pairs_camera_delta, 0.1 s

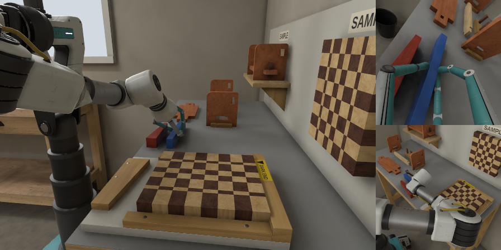R -28 19 874, 30 42 86, 95 -3 -32, 11, tips 0 -29 197, 3 0 199, -4 0 198. Camera 324, -1 -95 -31

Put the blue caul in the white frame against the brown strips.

position x=+3 y=-13 z=-17 grip=+30 thumb thumb_x=+0 thumb_y=+26 thumb_z=-7 index index_x=-37 index_y=-19 index_z=-22 middle middle_x=+37 middle_y=-19 middle_z=-22
